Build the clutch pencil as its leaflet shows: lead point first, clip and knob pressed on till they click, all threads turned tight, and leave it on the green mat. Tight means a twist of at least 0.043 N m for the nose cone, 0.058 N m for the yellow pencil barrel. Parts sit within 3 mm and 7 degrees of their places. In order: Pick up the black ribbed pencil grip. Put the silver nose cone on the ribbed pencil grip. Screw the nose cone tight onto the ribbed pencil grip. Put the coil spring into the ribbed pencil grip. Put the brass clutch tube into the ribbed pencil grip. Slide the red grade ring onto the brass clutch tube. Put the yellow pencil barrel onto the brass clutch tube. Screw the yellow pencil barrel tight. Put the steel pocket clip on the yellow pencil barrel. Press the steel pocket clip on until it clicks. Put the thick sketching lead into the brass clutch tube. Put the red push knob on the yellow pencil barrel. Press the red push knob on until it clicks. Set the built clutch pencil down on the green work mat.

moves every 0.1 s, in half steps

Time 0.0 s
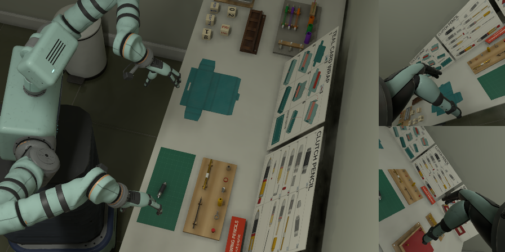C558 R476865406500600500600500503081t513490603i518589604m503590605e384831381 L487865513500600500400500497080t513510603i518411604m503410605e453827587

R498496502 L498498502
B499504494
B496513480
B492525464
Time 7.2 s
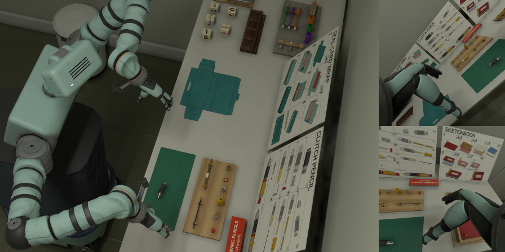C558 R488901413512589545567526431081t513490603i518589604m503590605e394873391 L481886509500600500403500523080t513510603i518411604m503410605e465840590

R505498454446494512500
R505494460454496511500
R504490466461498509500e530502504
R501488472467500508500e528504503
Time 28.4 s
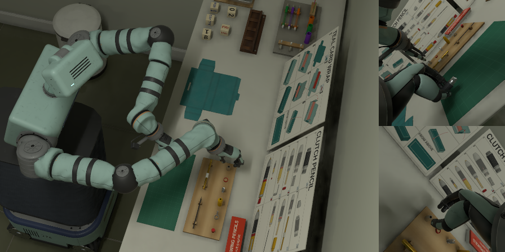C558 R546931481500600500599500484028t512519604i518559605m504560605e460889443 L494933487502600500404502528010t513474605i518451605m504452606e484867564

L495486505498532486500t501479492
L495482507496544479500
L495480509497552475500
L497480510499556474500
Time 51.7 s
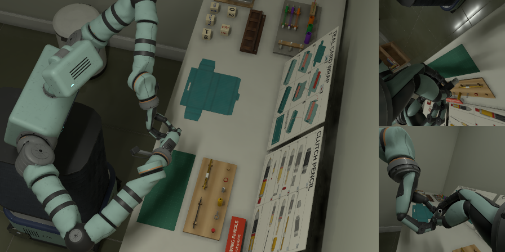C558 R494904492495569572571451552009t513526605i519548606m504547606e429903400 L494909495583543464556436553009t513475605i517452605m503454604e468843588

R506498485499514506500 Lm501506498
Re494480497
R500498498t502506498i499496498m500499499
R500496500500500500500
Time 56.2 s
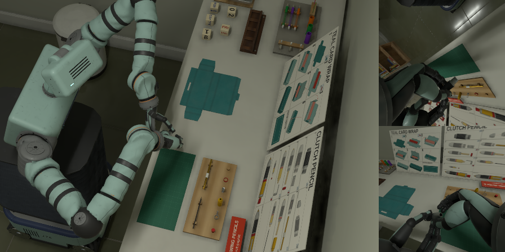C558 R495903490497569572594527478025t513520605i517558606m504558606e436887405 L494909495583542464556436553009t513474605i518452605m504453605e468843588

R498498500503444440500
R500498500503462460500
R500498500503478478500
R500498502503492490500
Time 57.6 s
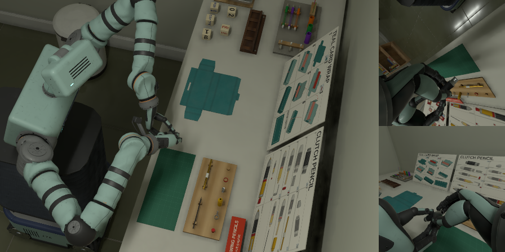C558 R494903491507572569599500490014t513526605i517552606m504552606e431892401 L494909495583542464556436553009t513474605i518452605m504453605e468843588

Rt500506500i500493500m500494500
Rt500501499i500498499m500494499
Rt500504498i500495498m500499499
Rt500509497i500493498m500499499
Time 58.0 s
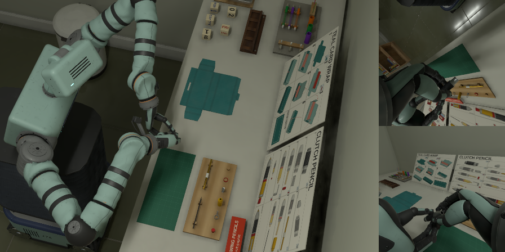C558 R494903490508572569599500489010t513526605i518550606m504548606e431892401 L494909495583542464556436553009t513474605i518452605m504453605e468843588

R498496502500502502500t500511497
R500498502501508510500t500510498m500498499
R500498500504516521500i499493498
R500498500505534539500
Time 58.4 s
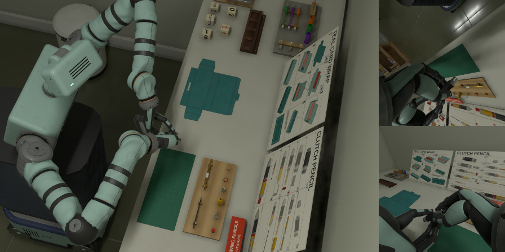C558 R494903491507572569599505485009t512528605i518550607m504549606e432890402 L494909495583542464556436553009t513474605i518452605m504452605e468843588

R500498502507550557500
R502498502506560567500t502509498
R502498502504562569500t502510497i499493497
R500498500504562571500t503510497 Lt501478492i499511496
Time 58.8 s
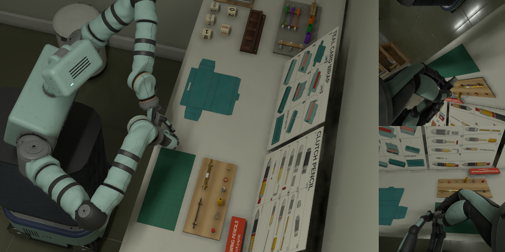C558 R495904490502570571568551448009t512528605i518549606m504549605e440882411 L494909495583542464556436553009t513474605i518452605m504452605e468843588

R500498500504562571500
R500498500502562571500
R500498500499562572500
R500498502498564572500
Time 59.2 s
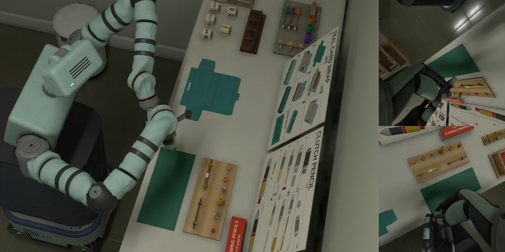C558 R495904490497569573501573431009t513528605i517549606m504549605e447875422 L494909495583542464556436553009t513474605i517451605m504452605e468843588

R500498502498566572500
R498498502498568572500
R498498500496568570500
R498498500498568570500
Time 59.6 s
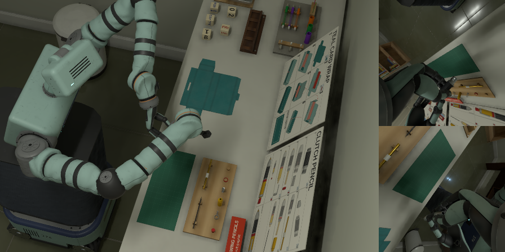C558 R495904490497569573439556444009t513528605i517549606m504549606e453875432 L494909495583542464556436553009t513474605i517451605m504452605e468843588

R498498502498568570500
R498498502498568572500
R496500500499568572500e513572495
R496500500500568570500
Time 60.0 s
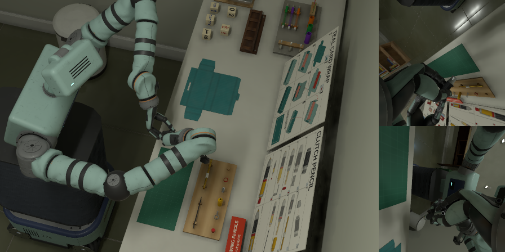C558 R495904490497569572400502494009t513529605i517550606m504550606e456886433 L494909495583542464556436553009t514474605i516451605m504453605e468843588

R496500500498570572500
R496500500498570572500
R498500500500570570500t500508498m500496498
R498498500500570570500
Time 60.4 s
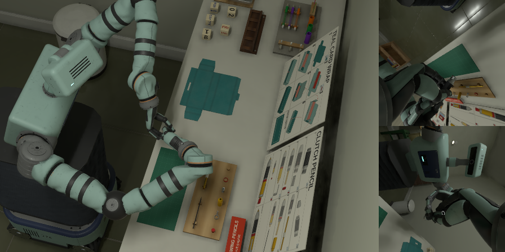C558 R495904490497570572424452544009t513529605i517550606m503550606e452904425 L494909495583543464556436553009t514474605i516451605m504453605e468843588

R498498500499572572500
R498498500499572572500
R498498500500572570500
R498496500500572570500
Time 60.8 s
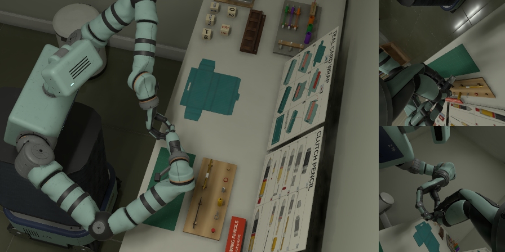C558 R495904490496570571491429569009t513528605i517549606m503549605e441916413 L494909495583543464556436553009t514474605i516451605m504452605e468843588

R498496500500572570500
R498498502500570568500e448476448 Lt499479492i500513495m500508496
R498496502499564562500
R496496504499548546500
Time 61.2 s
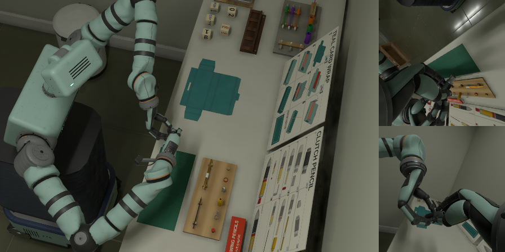C558 R495904490496569572560444557009t513528605i517549606m503549605e430910402 L494909495583543464556436553009t513474605i516452605m504452605e468843588

R496496504501530528500e479410477
R498496500500516514500
Re493472495
hold
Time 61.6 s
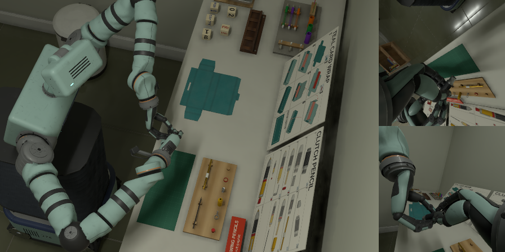C558 R495904490497569573575454547009t513528605i517549606m503549605e427897398 L494909495583542464556436553009t513474605i516452605m504452605e468843588

hold
Rt501507498i500495499m500498499
Rt500502500i500498500m500499500
Rt500499500i500501500m500501500
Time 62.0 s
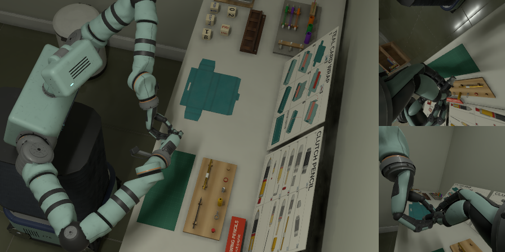C558 R495904490497569573575453547009t513527605i518549606m503549605e427896398 L494909495583543464556436553009t512474605i516452605m504452605e468843588

Rt500499500
Rt500499500i500502500m500502500
Rt500498500i500503500m500503500
Rt500495499i500506499m500506500
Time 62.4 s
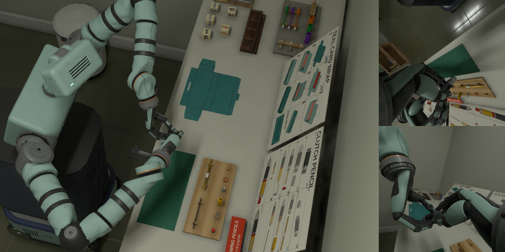C558 R495904490497569573575453547013t513525606i518551606m503550605e427896398 L494909495583542464556436553009t512474605i516452605m504452605e468843588

Rt500493499i500508499m500507500
Rt500495499i500506500
Rt500498500i500503500
R498498502500498498500
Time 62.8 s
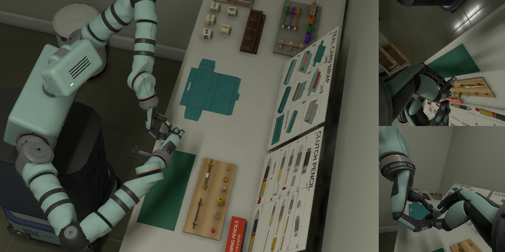C558 R495904490497569573575453547026t513519605i518558605m503558605e427896398 L494909495583542464556436553009t512473605i516452605m504452605e468843588

R498498502501490490500t500501500
R500496502501480478500 Lm500509495
R500498502501460458500
R498498502501442440500
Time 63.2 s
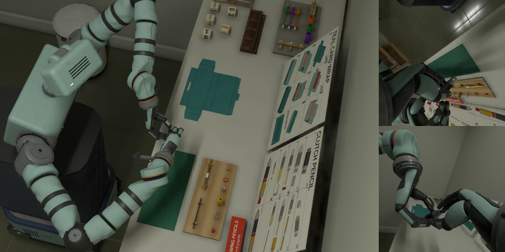C558 R495904490497569572556441558025t513520605i518558605m503558605e430905400 L494909495583542464556436553009t512474605i516452605m504452605e468843588

R498498502502432428500
R500496504503426422500
R498496504503424422500
R498496504501424422500
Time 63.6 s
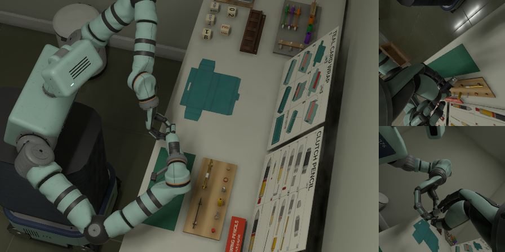C558 R495904490498569573481428567025t513520605i518558605m503558605e442913413 L494909495583542464556436553009t512474605i516452605m504452605e468843588

R498496504501424420500
R498496504499424419500
R496496504499424421500
R496496504499424421500
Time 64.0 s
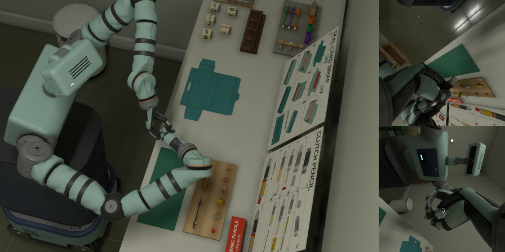C558 R495904490497568573414461533025t513520605i518558605m503558605e453900426 L494909495583542464556436553009t512474605i516452605m504452605e468843588

R496494502499424419500
R496494502499426419500
R496494502499426419500
R496496500499426419500
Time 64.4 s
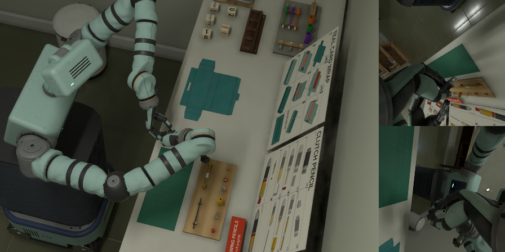C558 R495904491497568573404519478025t513520605i518558605m503558605e455882433 L494909495583542464556436553009t512474605i516452605m504452605e468843588

R496496498499424419500
R496498500499424419500
R496496500501426420500
R498496500501426420500
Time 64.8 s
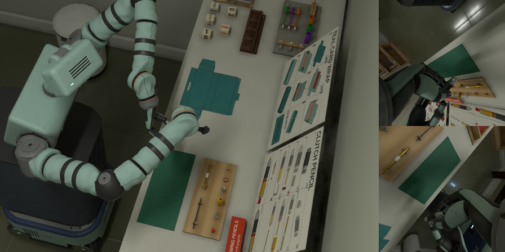C558 R495904491497569573458565437025t513520605i518558605m503558605e451874428 L494909495583542464556436553009t512474605i516452605m504452605e468843588

R498496500501426422500
R498496500503426422500
R498496500503426422500
R498496500503426422500e465546441
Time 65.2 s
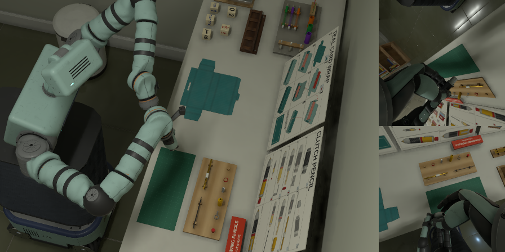C558 R495904491497569572540567437025t513520605i518558605m503558605e444877416 L494909495583542464556436553009t512474605i516452605m504452605e468843588

R498498500505426422500
R498498498505428424500
R498496498505430426500
R498498500504436432500
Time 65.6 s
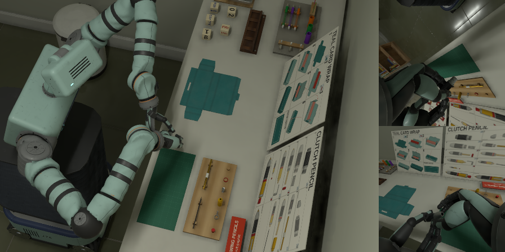C558 R495904490497569572591532473025t513520605i518558605m503558605e435889404 L494909495583542464556436553009t512474605i516452605m504452605e468843588

R498498500504454452500
R500498500503474472500
R500500502504488486500
R500500502502496496500
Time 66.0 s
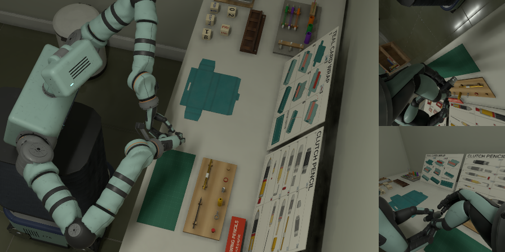C558 R495904490498569572600500503025t513520605i518558605m503558605e430896401 L494909495583542464556436553009t512474605i516452605m504452605e468843588

hold
R498496502500500500500
hold
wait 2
R496496502500504500500t500506500i500495500m500495500
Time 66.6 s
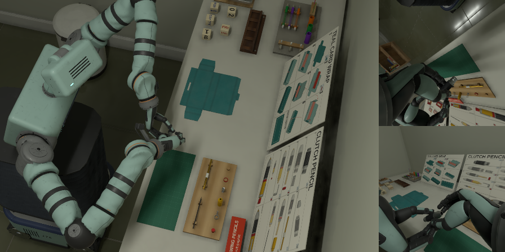C558 R495904490497569572600500504025t513520605i518558605m503558605e430896400 L494909495583542464556436553009t512474605i516452605m504452605e468843588

R494496503498508500500
R494496503i500495500m500495500
Rt500505500i500495500m500495500
R498496500t500505500i500495500m500495500
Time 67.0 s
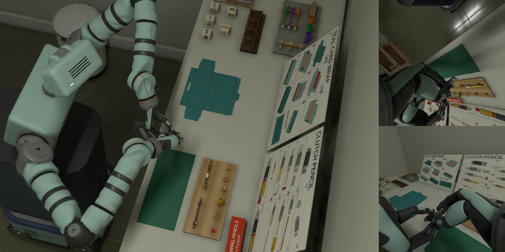C558 R495904491500569572600500500014t513526605i518553605m503552605e430895400 L494909495583542464556436553009t512474605i516452605m504452605e468843588

Rt500505500i500495500m500495500
Rt500500499i500499500m500494500
Rt500502499i500498499m500498499
R498498502500502502500t501508498i500496499
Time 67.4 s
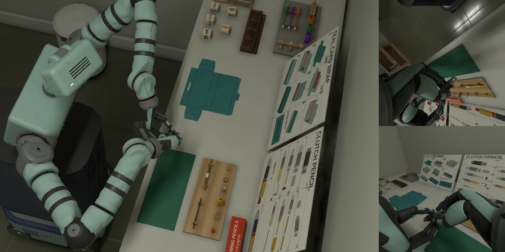C558 R495904490500569572600500500011t513526605i518550606m503547606e430895400 L494909495583542464556436553009t512474605i516452605m504452605e468843588

R498498502501510510500t501513497i500493498m501499499
R500498502501522524500t501513497m501498499
R500498502499540544500i499493497m500497498
R500498502499556560500m500496498
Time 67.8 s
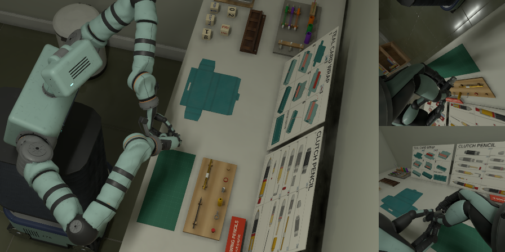C558 R495904490499569572597519483008t512529605i518550606m504549606e433891403 L494909495583542464556436553009t512474605i516452605m504452605e468843588

R500496502500566570500t502513496i499492497m500495498
R500496502499568574500t502514495
R500498502497570574500t502515495i499491497
R500498502495570574500
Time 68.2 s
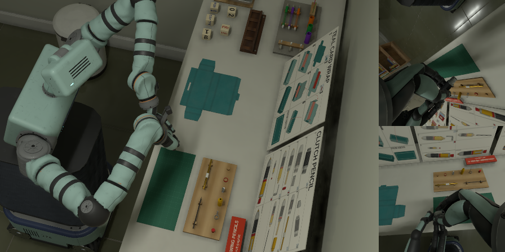C558 R495904490498568573552563443008t512529605i518549605m503549605e442880413 L494909495583542464556436553009t512473605i516452605m504452605e468843587

R500498502497568576500 Lt502479493
R500498502497568576500
R498498502497570574500
R498496502497570574500
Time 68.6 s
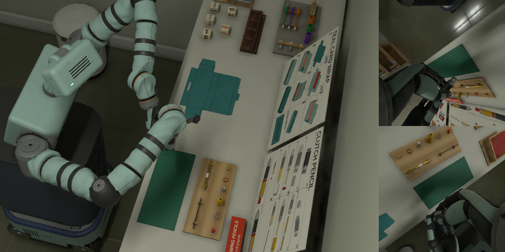C558 R495904490497568573486572432008t512529605i518549605m503549606e449874426 L494909495583542464556436553009t512474605i516452605m504452605e468843587

R498496502498568572500
R498498502496564566500
R498498500498548550500
R498498500498530532500 Lt502478492i501512495m499508497
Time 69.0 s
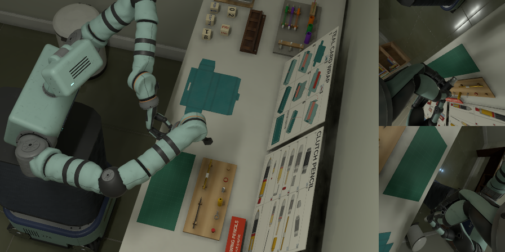C558 R495904490497569573421543456008t512529605i518549605m503549606e454876433 L494909495583542464556436553009t512474605i516452605m504453605e468843588

R496498500500514516500
hold
Rt503514495m501494497 Li499510496m501506497
hold
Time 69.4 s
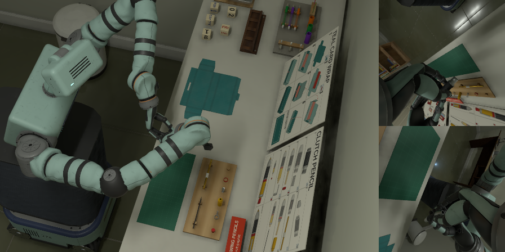C558 R495904490497569573415537461008t512529605i518550605m503549606e454877433 L494909495583542464556436553009t513474605i519453605m502453605e468843588

hold
hold
Lt501488496i499505498m500504498
Lt500501500i500501500m499500500
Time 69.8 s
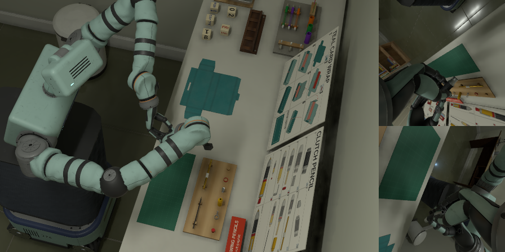C558 R495904490497569573416537461008t512529605i518550605m504549605e454877433 L494909495583542464556436553009t513474605i519452605m503452605e468843588

R498496502 Li500499500m500499500
Lt500501500i500498500m500498500
Lt500501500i500498500m500497500
Lt500502500i500497500m500497500
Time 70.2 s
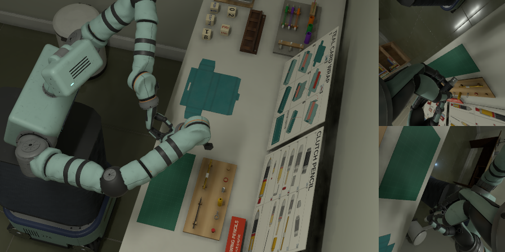C558 R495904490497569573416537461008t513529605i518550605m504549605e454877433 L494909495583542464556436553014t512478605i519450605m503450605e468843588

Lt500504499i500494500m500493500
Lt500503499
Lt500500499i499495500
Lt500498500
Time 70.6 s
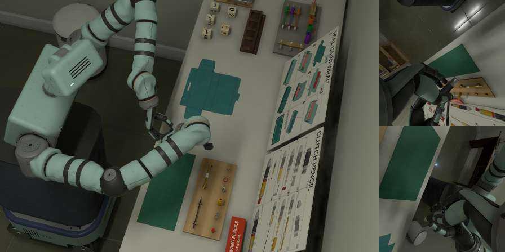C558 R495904490497569573416537461008t514529605i518550605m504549605e454877433 L494909495583542464556436553023t512480605i519445605m503444605e468843588

hold
hold
hold
L496496504e508510503
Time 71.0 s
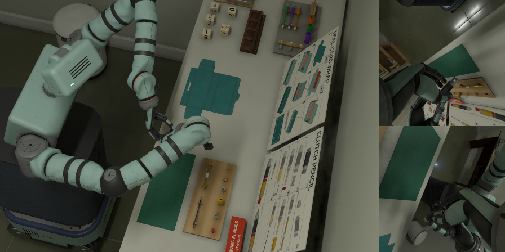C558 R495904490497569573416537461008t514529605i518550605m504549605e454877433 L494909495583542464556436553022t512479605i518443605m503444605e468843588

L495496505e511514507
L497498506e513516508
Re504508502 Le509512505
L498498502
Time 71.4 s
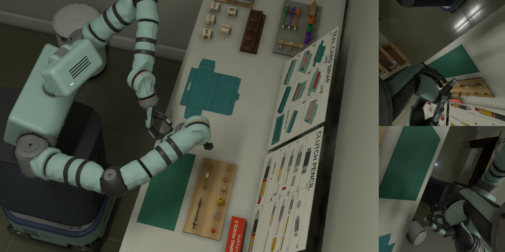C558 R495904491497569573416537461008t514529605i518550605m504549605e454877433 L493909496583542464556436553022t512478605i518443605m503444605e470845589

hold
hold
Rt500514495
hold
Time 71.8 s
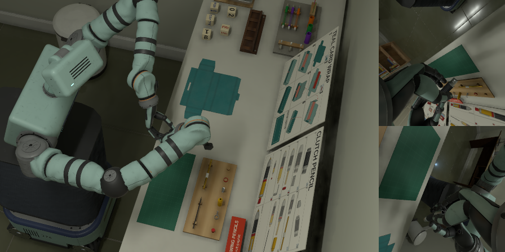C558 R495904491497569573416537461008t514529605i518550605m504549605e455877433 L493908496583542464556436553022t512478605i518443605m503444605e470845590

hold
hold
hold
L500498500
hold
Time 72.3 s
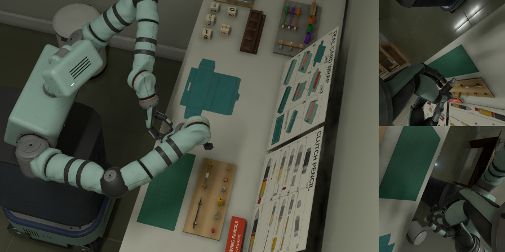C558 R495904490497569573416537461008t513529605i518550605m504549605e455877433 L494909496583542464556436553022t512478605i518443605m503444605e470845590

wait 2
Lt500494500i500504500m501505500
hold
Lt500494500i500504500m500505500
Lt500499500i500504500m500505500
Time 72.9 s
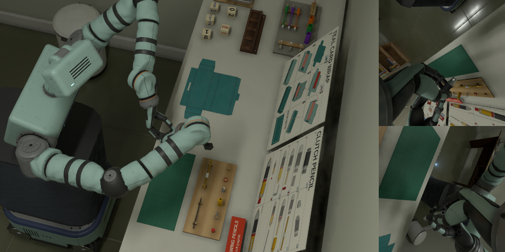C558 R495904490497569573416537461008t513529605i518550605m504549605e455877433 L494909496583542464556436553014t513474605i518447605m504448605e470845590

Li500504500m500505500
Li500505500m500501500
Lt501495499i500501500m500501499
Lt501490498i499502499m500502499
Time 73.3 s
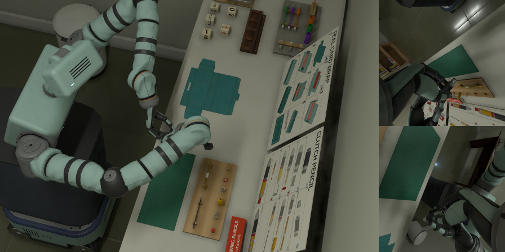C558 R496904490497569573416537461008t513529605i518550605m504549605e455877433 L494909496583542464556436553013t512476605i518450606m503450606e470845590

Lt501487496i499503498m500503498
Lt501489497i499505498
Li500506498m500504498
hold
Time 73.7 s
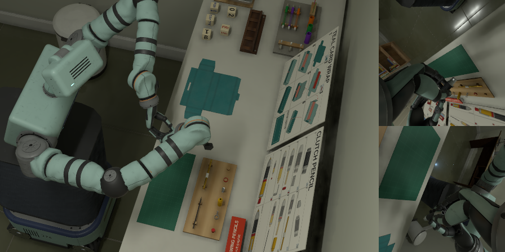C558 R495904490497569573416537461008t513529605i518550605m504549605e455877433 L494909496583542464556436553011t513473605i517449605m503450605e470845590

hold
Lt501485495i500509497m500506498
Lt502479492i499513495m501508497
Lt502478492
hold
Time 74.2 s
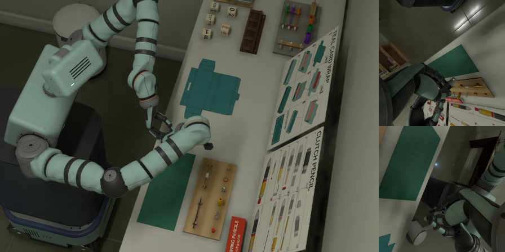C558 R495904490497569573416537461008t513529605i518550605m504549605e455877433 L494909496583542464556436553010t513472605i517449605m504450605e470845590

Lm500508497
Lt501479492
Rt499510497i500493498m500496498
Rt500504499i500498499m500498499
Rt500499500i500501500m500501500
Rt500499500m500501500
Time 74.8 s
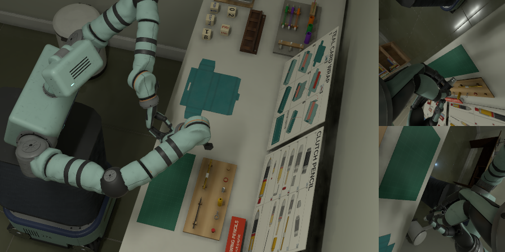C558 R495904490497569573416537461010t513528605i518551606m504549605e455877433 L494909496583542464556436553010t513472605i517449605m503450606e470845590

Rt500498500i500502500m500502500
Rt500498500i500502500m500503500
Rt500495500i500506500m500506500
Rt500494500i500507500m500507500
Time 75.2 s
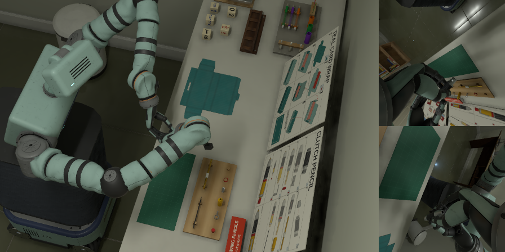C558 R495904490497569573416537461018t513524605i518555606m504554605e455877433 L494909496583542464556436553010t513472605i517449605m503450606e470845590

Ri500505500
Ri500502500
hold
hold
R496498500500498498500
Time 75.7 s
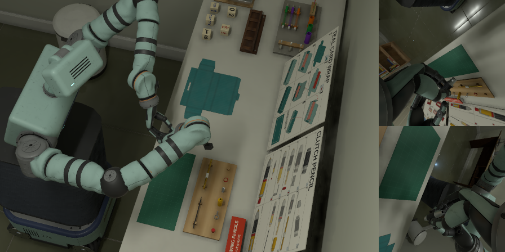C558 R495904490497569573416537461025t513520605i518559606m504558605e455877433 L494909496583542464556436553010t512472605i517449605m503450606e470845590

R496498500499492490500
R496498502500482480500
R496496502502464464500
R496496500502448448500
